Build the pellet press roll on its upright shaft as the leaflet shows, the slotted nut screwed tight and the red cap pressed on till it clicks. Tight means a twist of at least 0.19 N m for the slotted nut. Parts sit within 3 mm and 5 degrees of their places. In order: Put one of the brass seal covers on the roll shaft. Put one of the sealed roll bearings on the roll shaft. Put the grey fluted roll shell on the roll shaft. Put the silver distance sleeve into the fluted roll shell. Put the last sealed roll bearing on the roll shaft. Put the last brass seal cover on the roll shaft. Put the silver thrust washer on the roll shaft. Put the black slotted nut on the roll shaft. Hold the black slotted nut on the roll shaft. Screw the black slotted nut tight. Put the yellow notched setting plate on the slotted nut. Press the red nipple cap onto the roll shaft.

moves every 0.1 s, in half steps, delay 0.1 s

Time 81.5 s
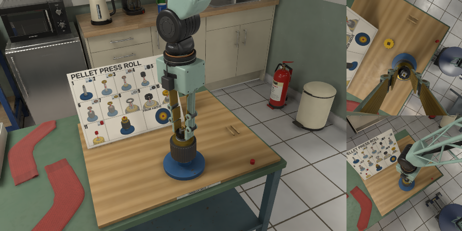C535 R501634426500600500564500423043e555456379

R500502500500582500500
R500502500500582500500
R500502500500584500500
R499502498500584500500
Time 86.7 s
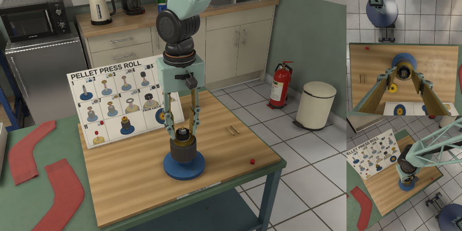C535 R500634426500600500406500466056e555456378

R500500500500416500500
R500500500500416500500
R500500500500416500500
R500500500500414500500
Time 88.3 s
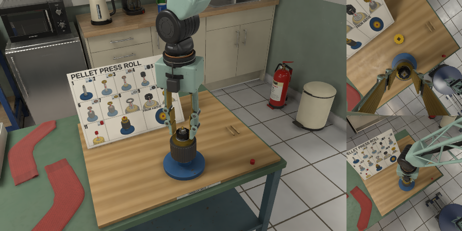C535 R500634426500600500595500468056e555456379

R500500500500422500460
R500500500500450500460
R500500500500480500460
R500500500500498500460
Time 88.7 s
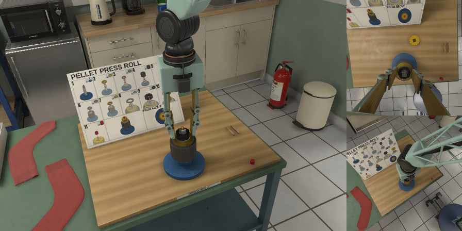C535 R500634426500600500598500520050e555456379

R500500500500502500490
R500500500500502500490
R500500500500506500490
R500500500500534500500
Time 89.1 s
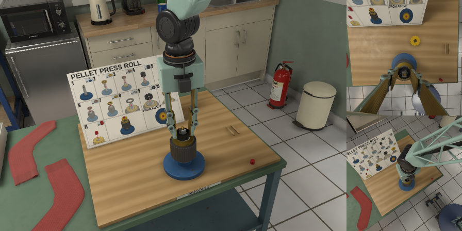C535 R501634426500600500598500521044e555456379

R500500500500566500500
R500500500500582500500
R500500500500586500500
R500500500500584500500
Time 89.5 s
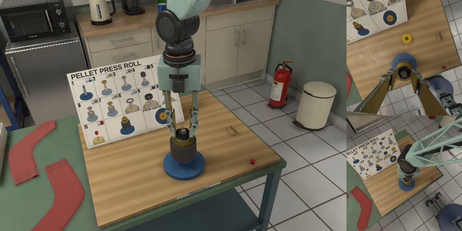C535 R501634426500600500598500482044e555456379

R500500500500584500500
R500500500500584500500
R499500498500584500500
R499500498500586500500
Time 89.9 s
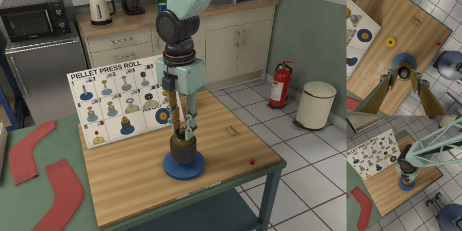C535 R501634426500600500570500428044e555456379

R500500500500586500500
R500500500500584500500
R500500500500584500500
R500500500500584500500
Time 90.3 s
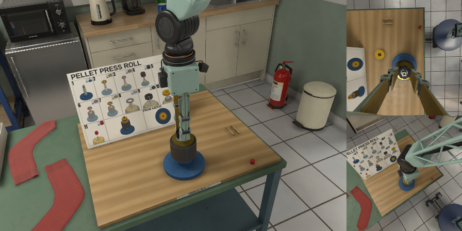C535 R500635426500600500515500401043e555456378

R500500500500586500500
R500500500500584500500
R500500500500584500500
R500500500500584500500
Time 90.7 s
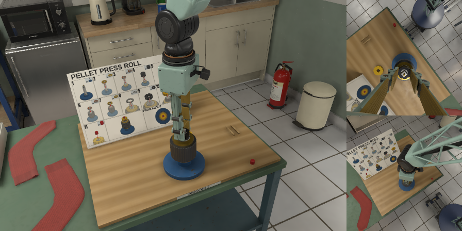C535 R500635426500600500455500411043e555456379

R500500500500584500500
R500500500500586500500
R500500500500584500500
R500500500500584500500
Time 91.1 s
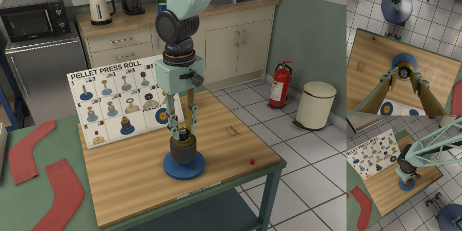C535 R500635426500600500411500454043e555456379

R500500500500584500500
R500500500500586500500
R500500500500584500500
R500500500500584500500
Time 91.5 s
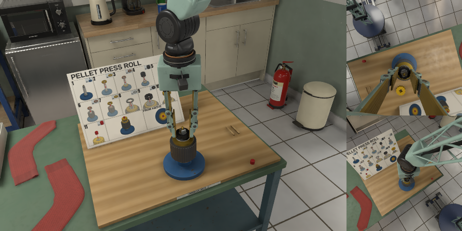C535 R501635426500600500401500514043e555456379

R499500498500584500500
R499500498500586500500
R500500500500584500500
R500500500500584500500
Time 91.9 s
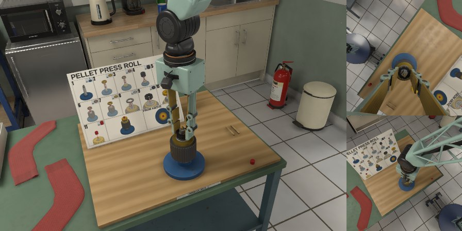C535 R501635426500600500427500569043e555456379

R500500500500584500500
R499500498500584500500
R498500501500584500500
R498500501500584500500
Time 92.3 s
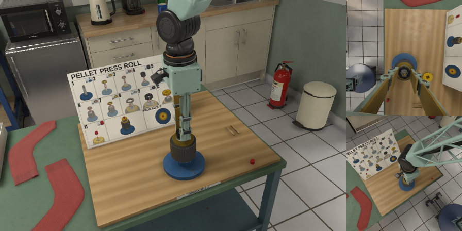C535 R501635426500600500481500598043e555456379

R498500501500584500500
R498500501500576500513
R498500501500544500500
hold
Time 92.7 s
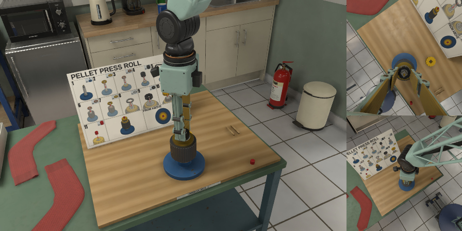C535 R501635426500600500539500592043e555456379

hold
hold
hold
R500500500500466500500
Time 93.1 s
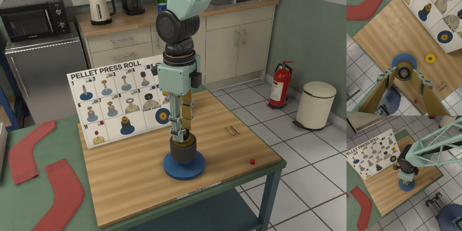C535 R500635426500600500545500590056e555456379

R500500500500432500500
R500500500500414500500
R500500500500414500500
R500500500500416500500
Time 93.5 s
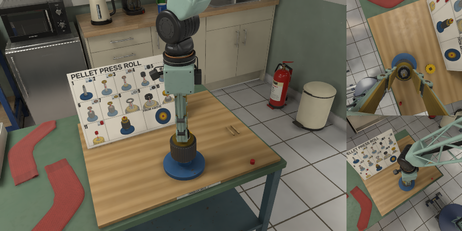C535 R500635426500600500499500600056e555456379

R500500500500416500500
R500500500500416500500
R500500500500416500500
R500500500500416500500
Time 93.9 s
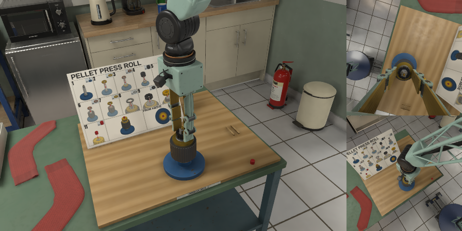C535 R500635426500600500441500581056e555456379

R500500500500416500500
R502500499500416500500
R502500499500414500500
R500500500500414500500
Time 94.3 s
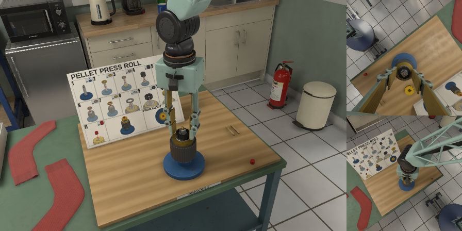C535 R501635426500600500405500532056e555456379

R498500501500416500500
R500500500500416500500
R500500500500416500500
R500500500500416500500
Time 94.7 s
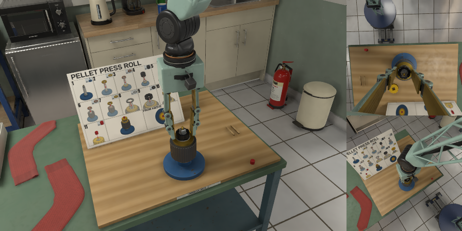C535 R501635426500600500405500470056e555456379

R500500500500416500500
R500500500500416500500
R500500500500416500500
R500500500500416500500
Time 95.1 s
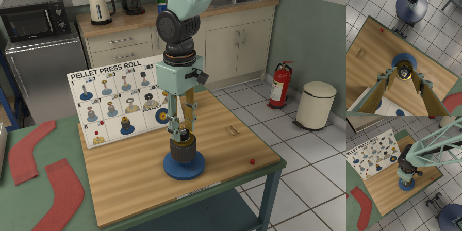C535 R500635426500600500439500420056e555456379

R500500500500416500500
R500500500500416500500
R500500500500416500500
R500500500500416500500
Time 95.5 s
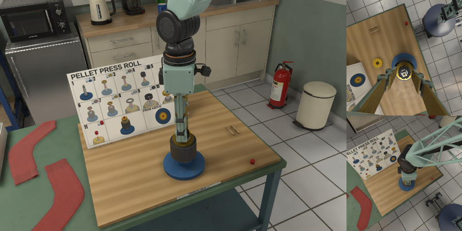C535 R500635426500600500497500400056e555456379

R500500500500416500500
R500500500500414500500
R500500500500416500500
R500500500500416500500
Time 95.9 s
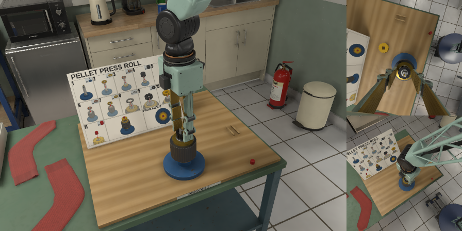C535 R500635426500600500556500417056e555456379

R500500500500416500500
R500500500500416500500
R500500500500424500460
R500500500500454500460
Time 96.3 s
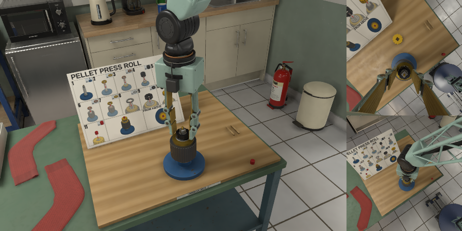C535 R501635426500600500593500464056e555456379

R500500500500484500460
R500500500500498500460
R500500500501502502460
R500500500501502502490
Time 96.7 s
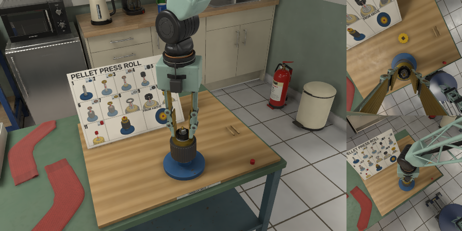C535 R501635426500600500597500478044e555457379

R500500500500508500490
R500500500500538500490
R500500500500568500500
R500500500500582500500
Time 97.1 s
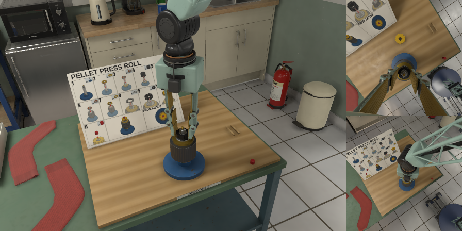C535 R501635426500600500592500460044e555456379

R500500500500584500500
R500500500500586500500
R500500500500584500500
R500500500500584500500
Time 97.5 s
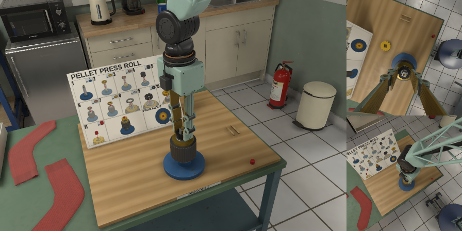C535 R501635426500600500551500414044e555456379

R500500500500584500500
R500500500500584500500
R500500500500586500500
R500500500500586500500
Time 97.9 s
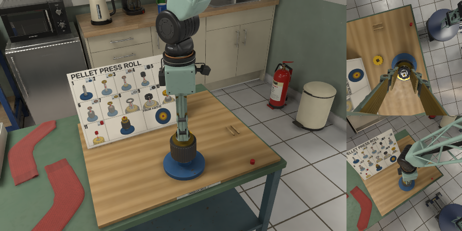C535 R501635426500600500492500400044e555456379

R500500500500586500500
R500500500500584500500
R500500500500584500500
R500500500500584500500
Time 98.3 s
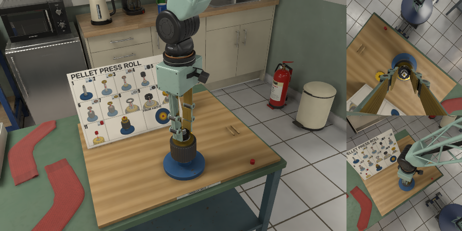C535 R501635426500600500436500423044e555457379

R500500500500584500500
R500500500500584500500
R500500500500586500500
R500500500500586500500
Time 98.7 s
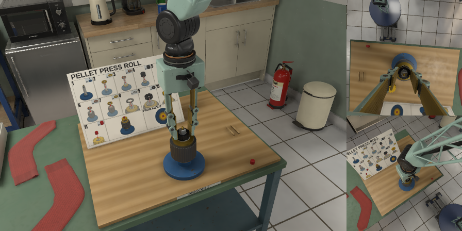C535 R501635426500600500403500475044e555456379

R500500500500584500500
R500500500500584500500
R500500500500584500500
R500500500500584500500
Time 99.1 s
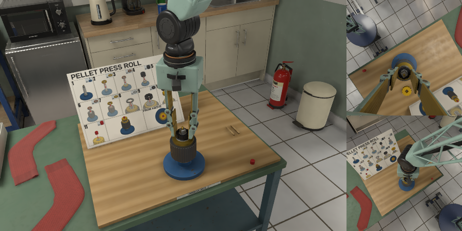C535 R501635426500600500407500536044e555456379

R500500500500584500500
R500500500500584500500
R500500500500584500500
R500500500500584500500
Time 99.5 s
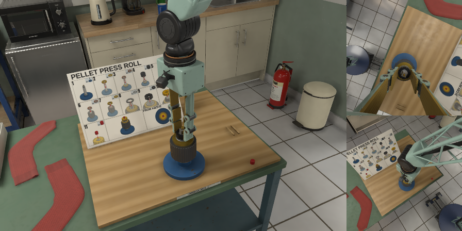C535 R501635426500600500439500579044e555456379

R500500500500586500500
R500500500500586500500
R500500500500584500500
R500500500500584500500
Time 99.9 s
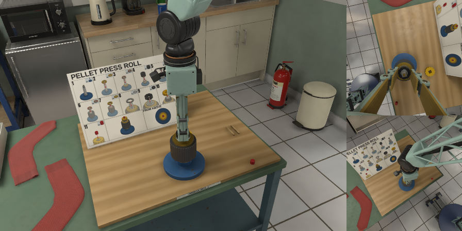C535 R500635426500600500504500600044e555456379

R500500500500574500512
R500500500500544500500
hold
hold
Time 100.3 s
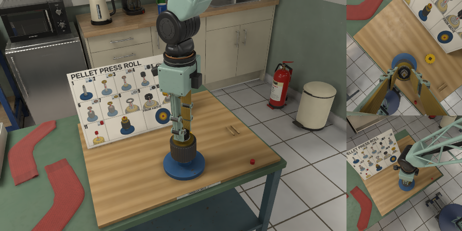C535 R501635426500600500545500589051e555456379

hold
hold
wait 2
R500500500500466500500
R500500500500432500500
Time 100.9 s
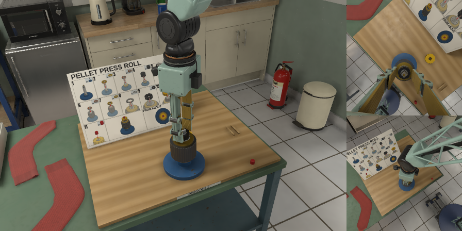C535 R501635426500600500544500590056e555456379

R500500500500416500500
R500500500500416500500
R500500500500414500500
R500500500500414500500
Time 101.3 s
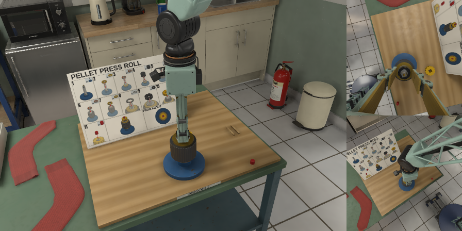C535 R500635426500600500492500600056e555456379

R500500500500416500500
R500500500500416500500
R500500500500416500500
R500500500500416500500
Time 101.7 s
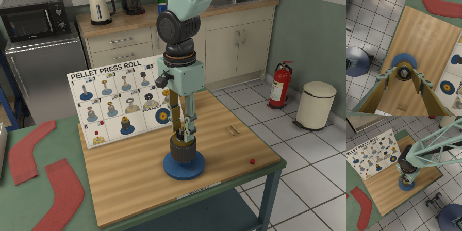C535 R500635426500600500435500576056e555456379

R500500500500416500500
R500500500500416500500
R500500500500416500500
R500500500500416500500
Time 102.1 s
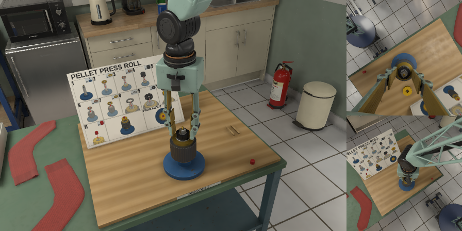C535 R500635426500600500403500524056e555456379

R500500500502416499500
R500500500502416499500
R500500500500416500500
R500500500500416500500
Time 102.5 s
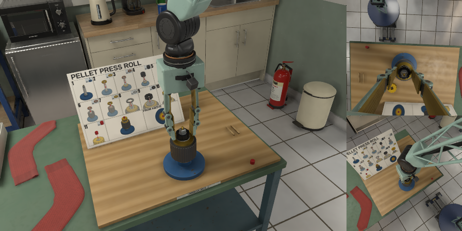C535 R500635426500600500407500463056e554456379

R500500500500416500500
R500500500500414500500
R501500502500414500500
R500500500500416500500
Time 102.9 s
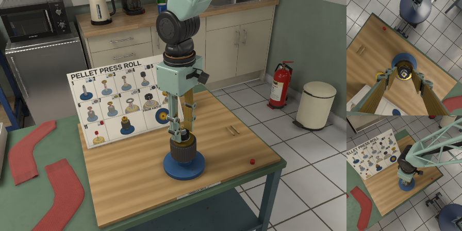C535 R500635426500600500446500416056e555456379

R499500498500416500500
R500500500500416500500
R500500500500416500500
R500500500500416500500
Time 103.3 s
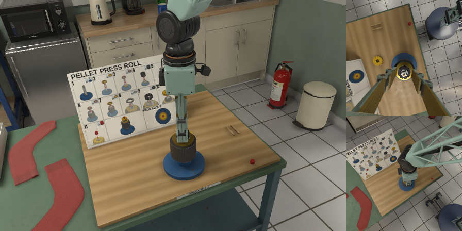C535 R500635426500600500505500400056e555456379

R500500500500416500500
R500500500500416500500
R500500500500416500500
R500500500500416500500
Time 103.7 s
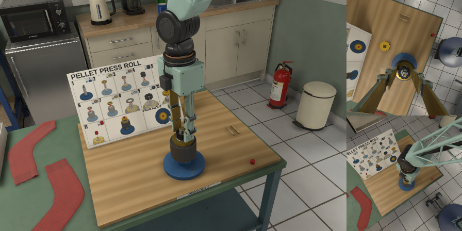C535 R500635426500600500562500421056e555457379

R500500500500416500500
R500500500500422500460
R500500500500452500460
R500500500500484500460
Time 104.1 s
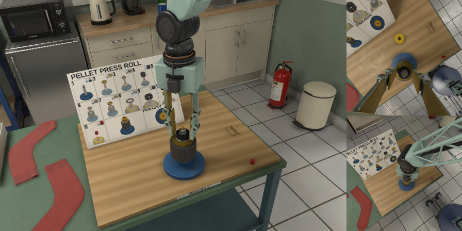C535 R500635426500600500595500470056e555457379

R500500500500500500460
R500500500500502500490
R500500500500502500490
R500500500500508500490
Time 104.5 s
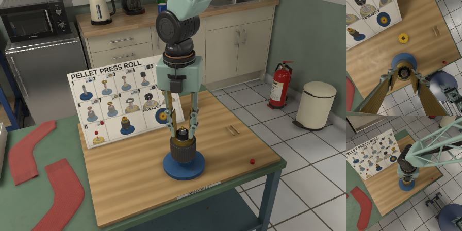C535 R501635426500600500597500477043e554457379

R500500500500538500500
R500500500500568500500
R500500500500582500500
R500500500500584500500
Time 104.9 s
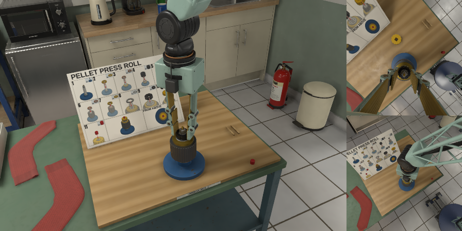C535 R501635426500600500584500446043e555457379

R500500500500584500500
R500500500500586500500
R500500500500586500500
R500500500500584500500
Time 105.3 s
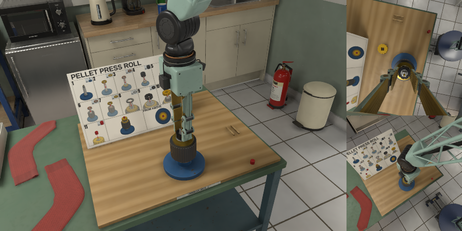C535 R500635426500600500537500407043e555457379

R500500500500584500500
R500500500500584500500
R500500500500584500500
R500500500500586500500
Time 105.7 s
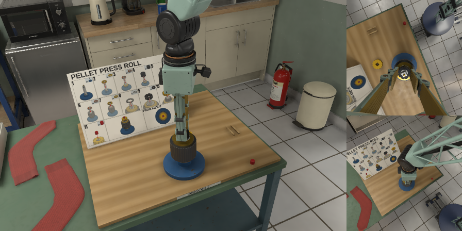C535 R500635426500600500477500403043e555457379

R500500500500586500500
R500500500500584500500
R500500500500584500500
R500500500500584500500
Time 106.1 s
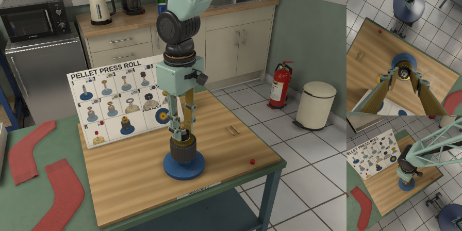C535 R501635426500600500425500434043e555456379

R500500500500584500500
R500500500500584500500
R500500500500586500500
R500500500500584500500
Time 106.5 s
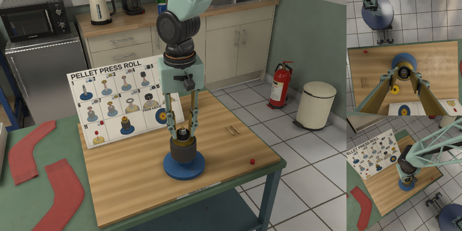C535 R501635426500600500400500490043e555456379

R500500500500584500500
R500500500500584500500
R500500500500584500500
R500500500500584500500
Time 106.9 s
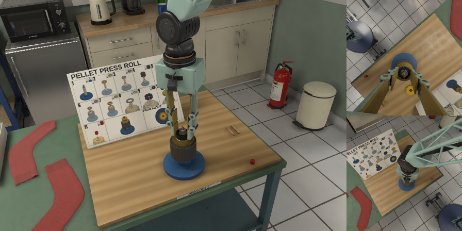C535 R501635426500600500410500543043e554456379

R500500500498586501500
R500500500498586501500
R500500500500584500500
R500500500499584498500
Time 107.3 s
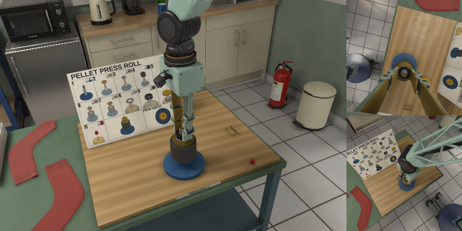C535 R501635426499600500459500591043e555456379

R498500501500584500500
R500500500501584502500
R500500500501584502500
R500500500500574500512
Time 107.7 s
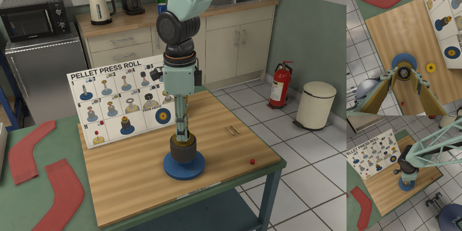C535 R501635426500600500519500598043e554457379

R500500500500544500500
hold
hold
hold
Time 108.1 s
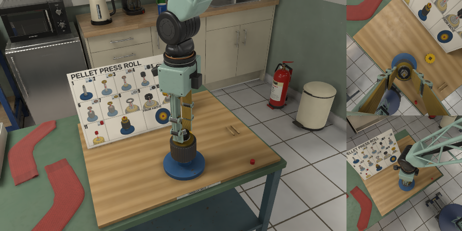C535 R501635426500600500545500589056e555456379

hold
R500500500500466500500
R500500500500432500500
R500500500500416500500
R500500500500416500500
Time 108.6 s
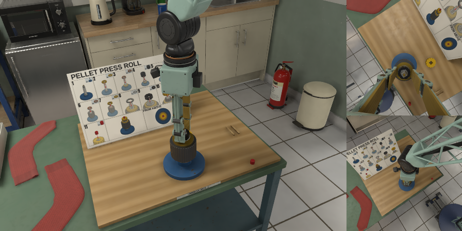C535 R501635426500600500522500597056e555456379

R500500500500416500500
R500500500500416500500
R500500500500416500500
R500500500500416500500
